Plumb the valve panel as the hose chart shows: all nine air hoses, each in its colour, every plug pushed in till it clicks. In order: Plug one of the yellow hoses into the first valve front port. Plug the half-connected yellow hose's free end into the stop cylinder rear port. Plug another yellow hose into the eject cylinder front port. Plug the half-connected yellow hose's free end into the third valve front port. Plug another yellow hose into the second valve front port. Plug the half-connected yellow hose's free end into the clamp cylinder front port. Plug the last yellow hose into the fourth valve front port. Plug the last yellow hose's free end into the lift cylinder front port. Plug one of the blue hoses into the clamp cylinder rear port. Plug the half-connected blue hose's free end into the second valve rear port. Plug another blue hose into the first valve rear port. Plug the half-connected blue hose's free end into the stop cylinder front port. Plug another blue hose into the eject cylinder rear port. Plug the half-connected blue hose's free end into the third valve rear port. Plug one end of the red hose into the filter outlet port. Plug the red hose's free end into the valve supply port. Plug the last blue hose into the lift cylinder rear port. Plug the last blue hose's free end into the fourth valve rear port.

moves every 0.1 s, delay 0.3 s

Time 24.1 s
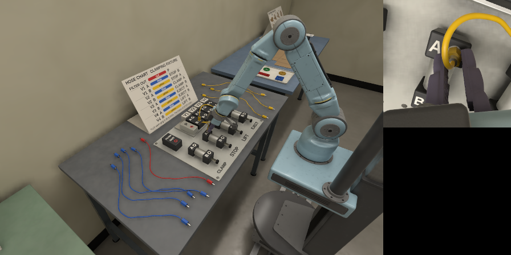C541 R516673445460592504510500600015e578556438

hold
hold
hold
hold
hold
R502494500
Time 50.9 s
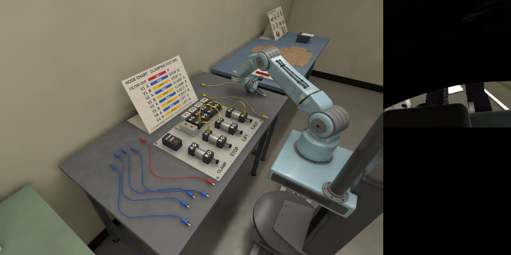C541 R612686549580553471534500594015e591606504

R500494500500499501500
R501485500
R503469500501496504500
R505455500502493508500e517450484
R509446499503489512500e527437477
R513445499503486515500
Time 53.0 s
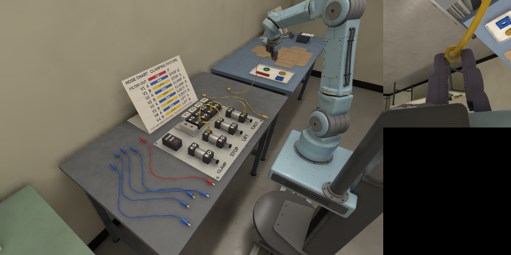C541 R606618529530594518454498589014e625542451

R441517472488487513500
R441517472488485512500
R440517472488483512500
R441516471487482512500
R441515471486480512500
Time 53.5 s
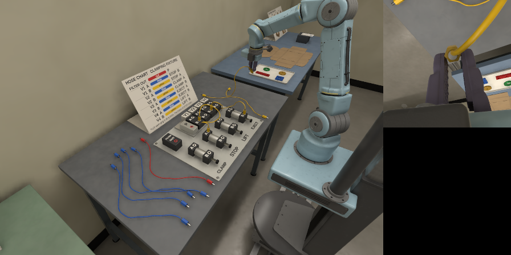C541 R578626515507600506436500577014e622543454

R441515471485479511500
R443516471485479509500
R445520471485479508500
R448526473485480507500
R458537479487483505500
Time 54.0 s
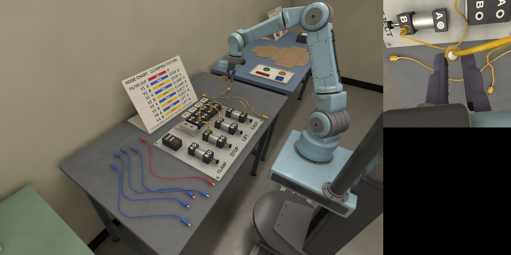C541 R545634498488597480413499549014e612552468

R468546484490486503500
R481548490494492502500
R492544496498497501500
R499533499
R499521501
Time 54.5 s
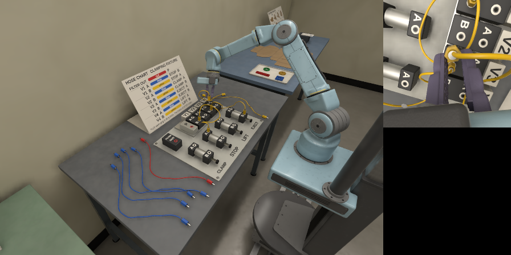C541 R519649484490587452401497516014e594573485

R500509501500500500500
hold
hold
hold
hold
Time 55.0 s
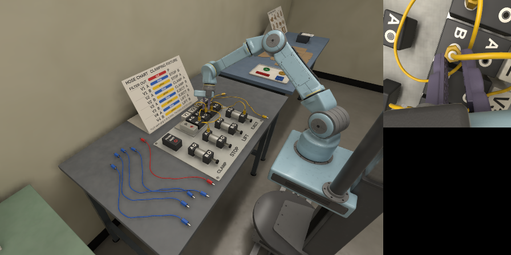C541 R516667482491585449401496511014e589582490

R500503500
R500506500500499500500
R500508501
R500508501
R500506501
R501505500
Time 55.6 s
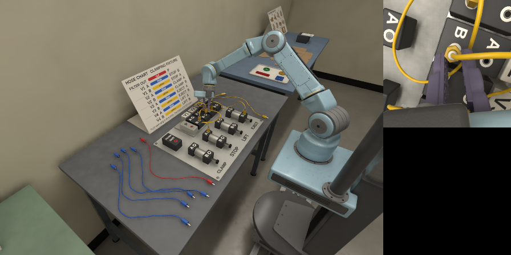C541 R516668482491585448401496510015e589583491

R501504500
hold
hold
R501507500
R501512500
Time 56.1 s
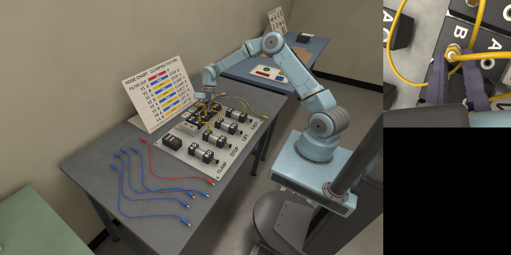C541 R516670483491585448401495510015e588585491

R501514500
R501515500
R500514500
R501509500
R501506500
R501502500
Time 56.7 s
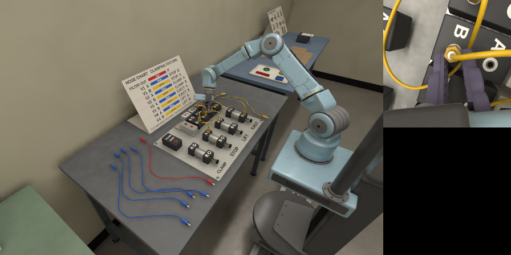C541 R516673483491585447401495510015e588587492

hold
hold
R502501500500500500511
R503501500
hold
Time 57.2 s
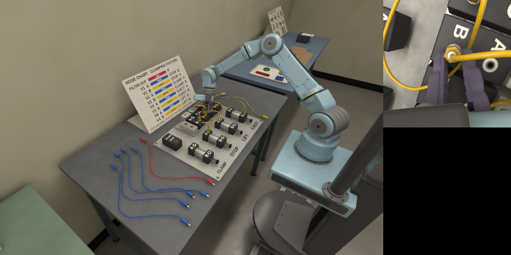C541 R516673483491585448401496510015e588586492

hold
hold
hold
hold
R501494503
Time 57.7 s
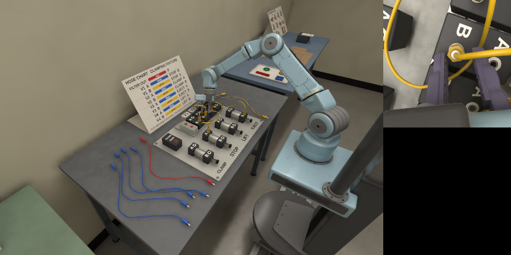C541 R516673483491585448401495510026e588586492

R502486507
R503471513
R504458518501501499500
R505448520505504499500
R506448521508507500500
R511462529514511499500
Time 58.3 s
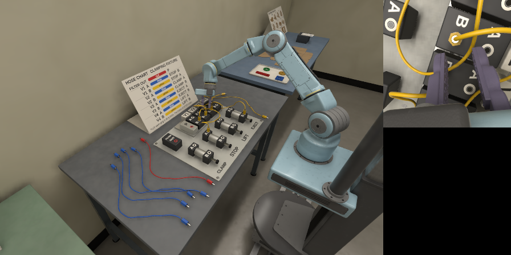C541 R517667486491585448401496510026e590583492

R515479539519516497500
R519495543521518495500
R523506545521518492500
R526514544521518489500
R528518543521517487500
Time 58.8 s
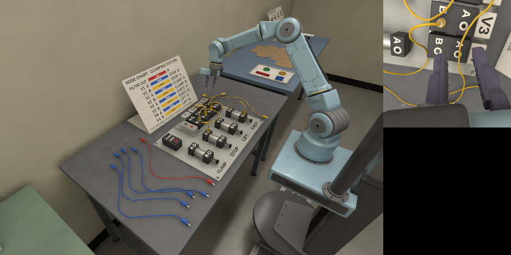C541 R523644503486595473405494529026e598568482

R528519541520517485500
R526518539519516484500
R522517538519516483500
R520516537519516482500
R517517534517516483500
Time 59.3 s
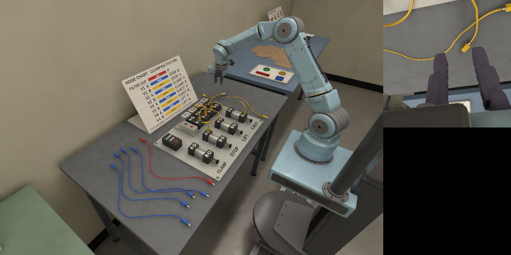C541 R538652526506599512418499557026e594565476

R515518529514515484500
R510518520510512488500
R505515511506508493500
R503508504
R501503501501501498500
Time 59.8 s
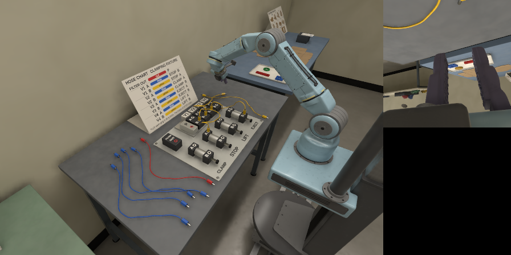C541 R548661544542585532438501579026e578576476

R500502499500500499500
hold
R500501500500500500504
R499506501502502498500
R499513503504504495500
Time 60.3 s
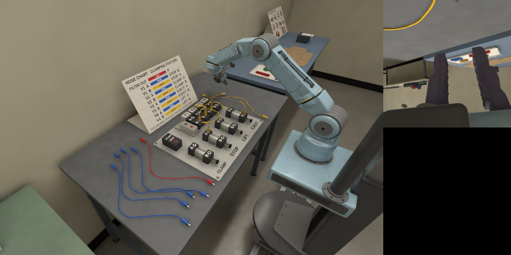C541 R549664546547582533442500582026e574582477

R498521506506506490500
R498527507508508487500
R498531507508509485500
R499529507507508486500
R500526506506505489500
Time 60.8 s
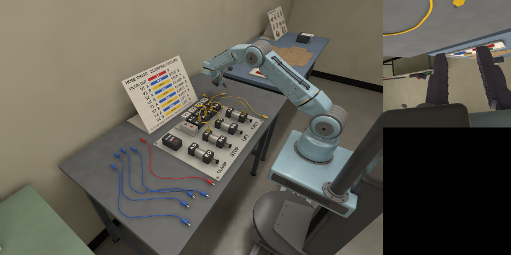C541 R548671548558574534449500586030e568589478

R501522504504503493500
R502515502502501496500
R501509502501500498500
R500504501
R500502500500500499500
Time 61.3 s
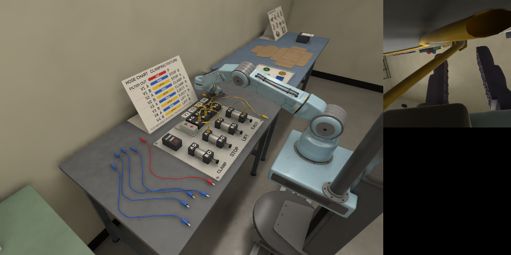C541 R548685551575557534459500591030e557615479

hold
R500500500
hold
hold
hold
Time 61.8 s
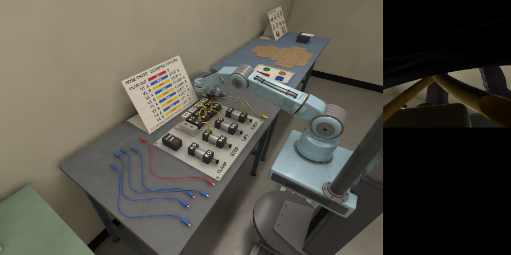C541 R548686551576556534458500591030e556618479

hold
hold
R501501499
hold
R500501499
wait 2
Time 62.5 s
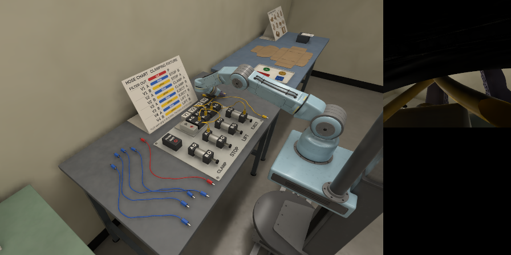C541 R549687551576556534458500591030e557618479

hold
hold
R501500500500500500470
hold
R500500500
hold
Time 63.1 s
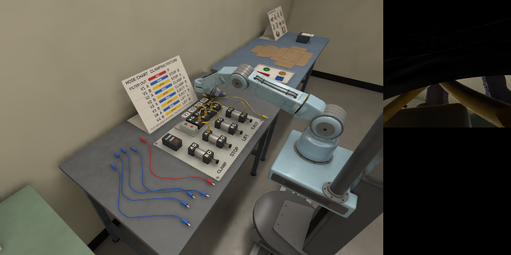C541 R549687551576556534458500591030e556618479

hold
hold
hold
hold
R500494500
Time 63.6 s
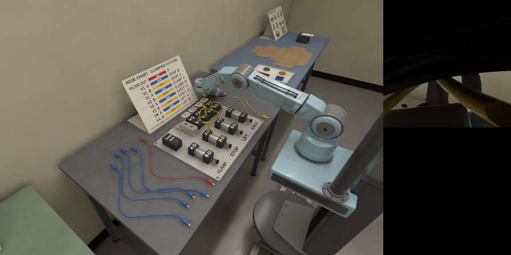C541 R549687551576556534458500591013e557618479

R500485499
R499468496500500501500
R497456490499502502500
R495450478497507506500
R492452466495511510500
R488456456494515514500
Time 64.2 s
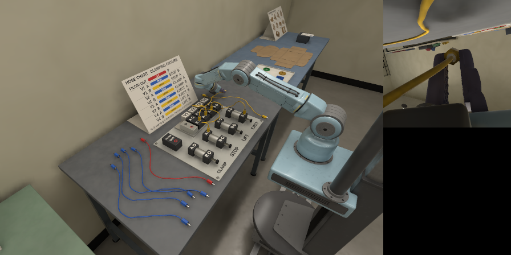C541 R548677549575556534459500591013e557612478

R485462449493519516500
R484467444494520518500
R483470442496520520500
R481474441499519522500
R480478440501518523500
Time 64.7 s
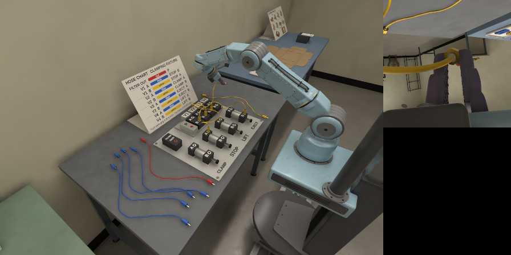C541 R543655531567573513479502598013e562589469

R480482439504515524500
R480485441506513524500
R480489441508512523500
R481492442509510522500
R482495441509508521500
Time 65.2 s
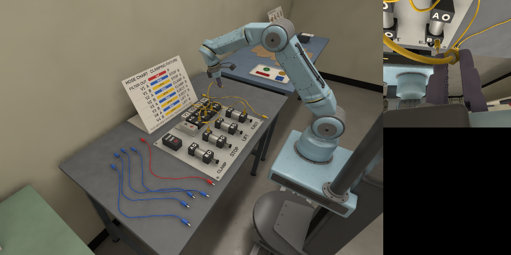C541 R532641496529596497514499599013e576563454

R484497440508508520500
R485502441507507517500
R488505441506506515500
R490509443504505514500
R492512444503504512500
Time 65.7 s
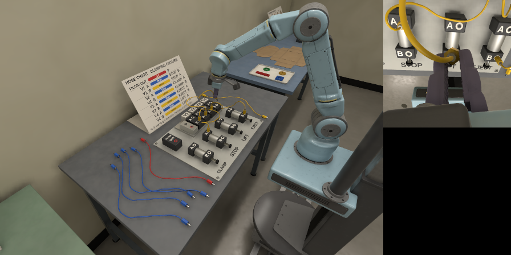C541 R523638467494599509531493595013e592547433

R492514447502504511500
R493515450501504510500
R495516454501503509500
R496517458501503508500
R496520464501502508500
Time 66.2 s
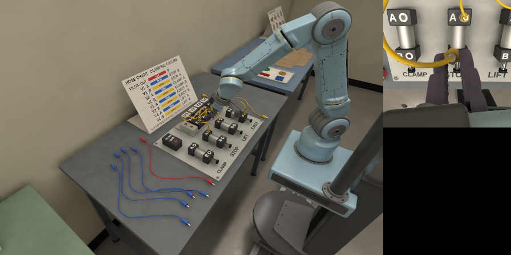C541 R518643436471594519541494591013e596544417

R496523471502501508500
R497528476502500507500e487517454
R497533482502499507500
R498533490502499506500
R499523495502499504500
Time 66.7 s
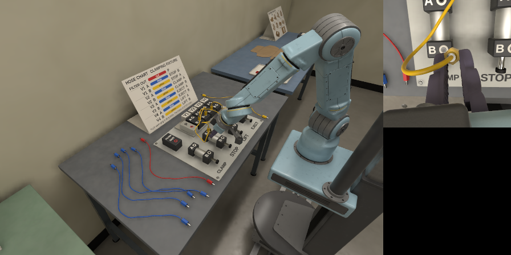C541 R515655413457587523545499589013e592548398

R500512500501499503500
R500505501
hold
hold
hold
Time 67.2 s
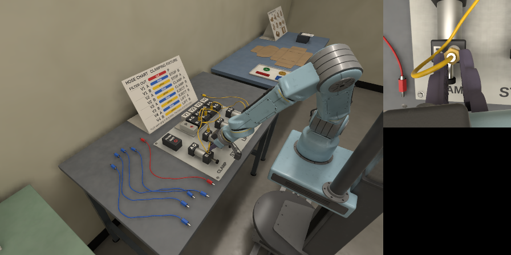C541 R515667409449583524543500590013e586560375

hold
R500502501
R500504500
R500506500500501500500
R500506500
R499506500
R500505500
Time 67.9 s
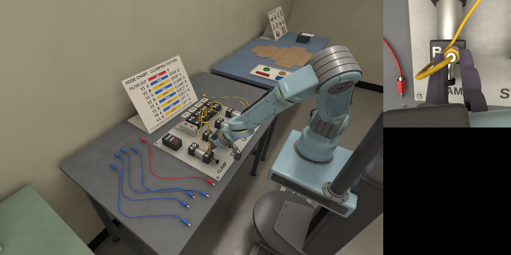C541 R515668409449583524543500590013e585561374

hold
R501503500500500499500
hold
hold
R501507500
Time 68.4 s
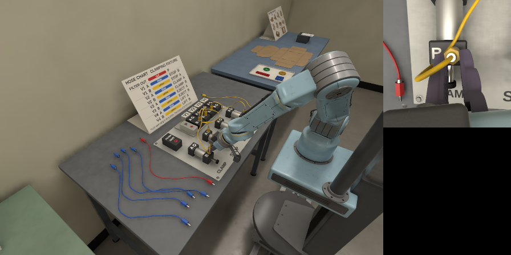C541 R514670409449582525544500590013e584563371

R501511500
R501513500
R501515500
R500513500
R501510500
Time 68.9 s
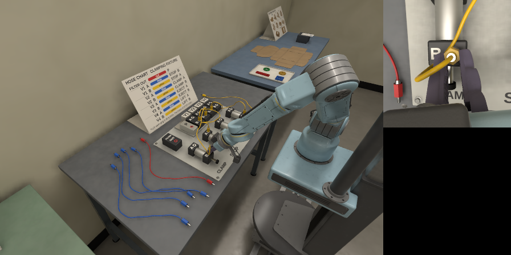C541 R514672409448582525544500590013e583565370

R501506500
R501503500
R501502500
hold
hold
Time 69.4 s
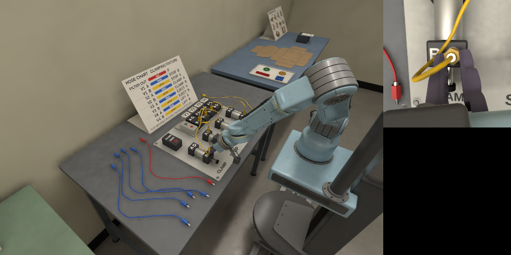C541 R514673409448582525544500590013e583566369

R500501499500500499513
R499501499
R499500499
hold
hold
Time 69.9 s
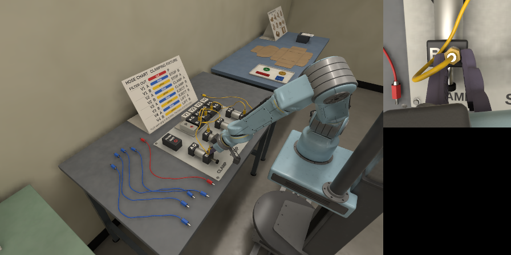C541 R514673409449582525544499590019e583566369

hold
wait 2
R503495498
R506487496
R512472493
R517461492
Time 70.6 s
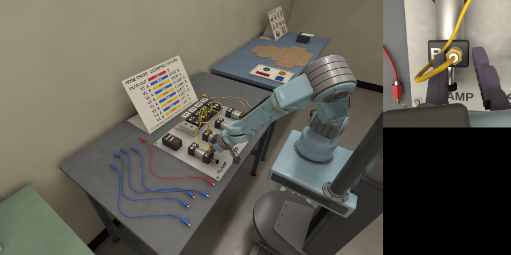C541 R514673409449583525544500590026e582565370

R518454499499500498500
R515455507498501495500
R519464523497503491500e527469562
R528479536497504487500e520479554
R533494543496505485500e513487543
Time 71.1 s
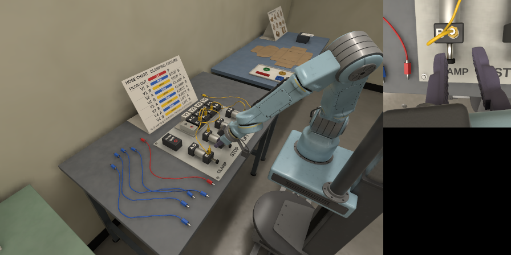C541 R521657406450583525544499590026e597551380

R535503546495507484500e506493535
R537506547493508484500e503496530
R539506548492509483500
R542504549490511482500
R543501549488513482500
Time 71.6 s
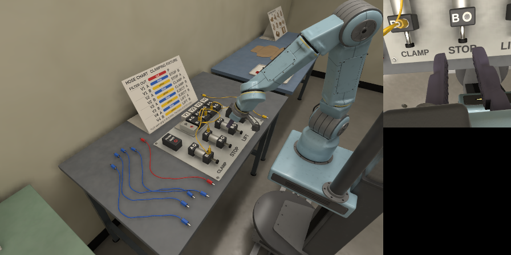C541 R536647425473594522551495586026e607541407

R543499549486513482500
R543498548484512482500
R542498549482509482500
R542499549481505483500
R541502549481502483500
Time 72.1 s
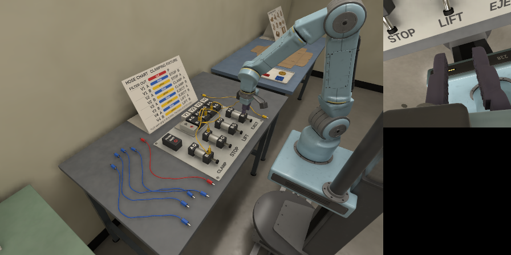C541 R556648448504600506564493576026e607540420

R540506549480498482500
R536515545481496483500
R532527541483496485500
R523539529488497489500
R513547516493498493500e468541533
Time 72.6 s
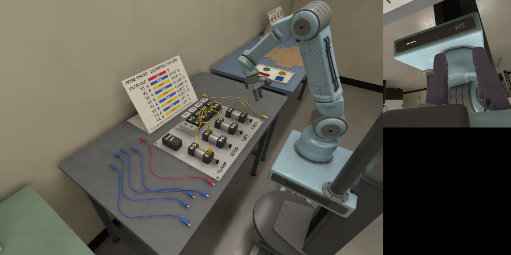C541 R581648477537587468569497572026e591549440

R505541507497498496500
R501529503
R501516501
hold
hold
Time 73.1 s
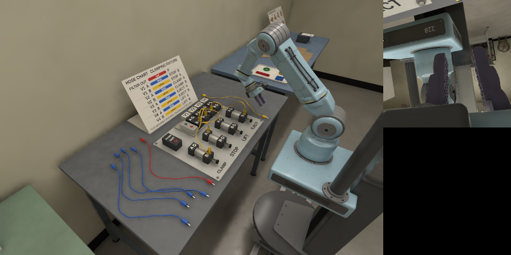C541 R592668491553570453565500576026e574570462

hold
R500501499500500499500
R502505498498499497500
R505510497496498495500
R510517496494495492500
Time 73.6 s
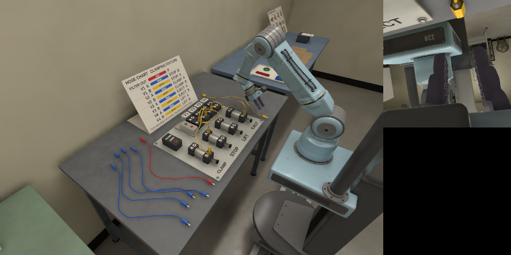C541 R592672491554571454565500576026e572572464

R512522496492493490500
R510522497493495491500
R508520498496497494500
R505515498498498497500
R502509499499499498500
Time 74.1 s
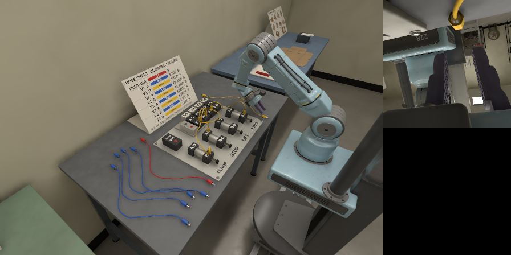C541 R596679489564560452560500580026e566581467

hold
R500501500
hold
hold
R500500500500501500474
